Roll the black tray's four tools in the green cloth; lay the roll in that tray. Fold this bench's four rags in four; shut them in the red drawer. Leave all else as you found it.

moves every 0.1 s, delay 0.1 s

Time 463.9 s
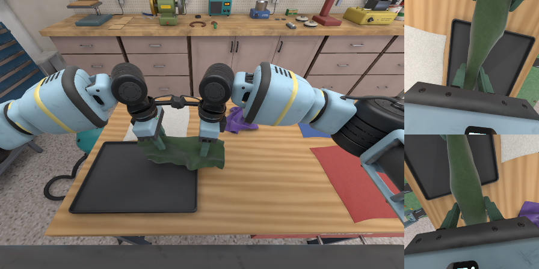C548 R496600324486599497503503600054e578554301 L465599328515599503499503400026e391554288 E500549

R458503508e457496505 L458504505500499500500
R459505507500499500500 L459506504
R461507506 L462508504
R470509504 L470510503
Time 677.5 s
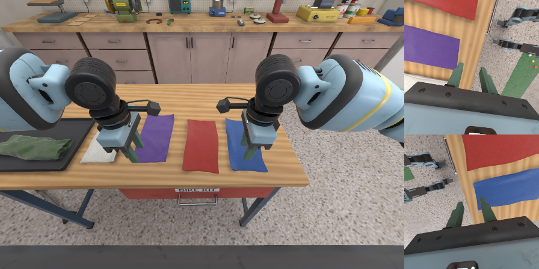C548 R531591312495600500501500600038e607549291 L456591313506600500499500400038e383534282 E500549

hold
hold
hold
hold
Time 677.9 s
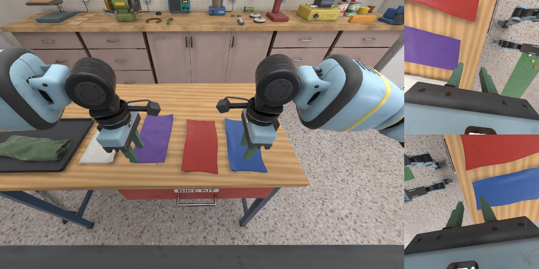C548 R531591312495600500500500600038e607549291 L456591313505600500499500400038e383534282 E500549

hold
R497502494502500500500
R493504487503500499500
R490507480505500499500
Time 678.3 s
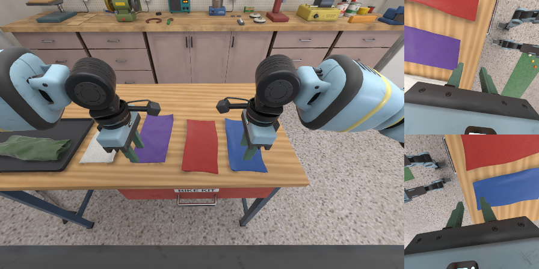C548 R530592310495600501500499600038e606550291 L456591312505600500499500400038e382534281 E500549

R488509477506500499500
R486512475507500498500
R484513474508500498500
R483514474509500499500
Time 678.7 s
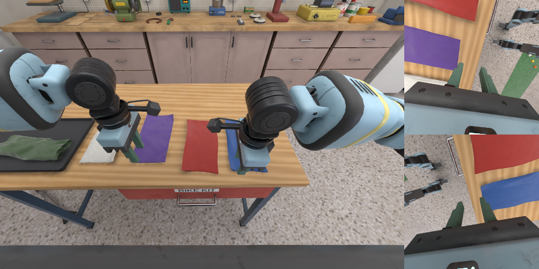C548 R525596300498599511500489599038e602552294 L456591313505600500499500400038e382534282 E500549

R483516474510500499500
R483517476510500499500
R483516480509501499500e470501511
R484517486509500499500e471493511
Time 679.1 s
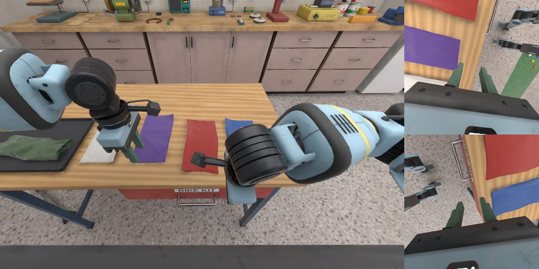C548 R517604289499596526501474596038e591555298 L456591312505600500499500400038e382534282 E500549

R486518492509500499500e472498508
R487520496509500500500
R488522500509500500500
R488526502510500500500
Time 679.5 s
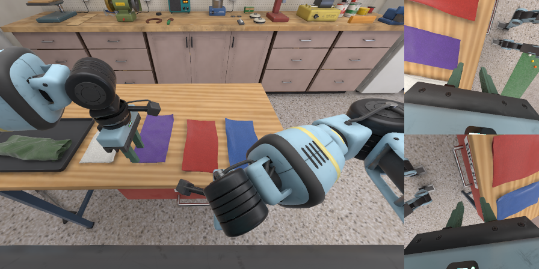C548 R511613287500592539500461592038e580557301 L456591313505600500499500400038e382534282 E500549

R488529502511500500500
R488532501511500500500
R488533502511500500497
R489532502511499500500
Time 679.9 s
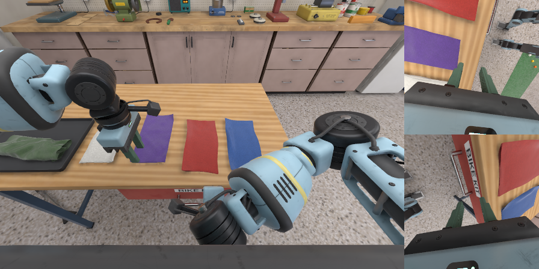C548 R506625287500585552501448585037e569567300 L456591313505600500499500400038e382534282 E500549

R490531502510499500500e477518495
R491529501509500500500e479517494
R492525501508500500500e482516493
R494520500506500500500
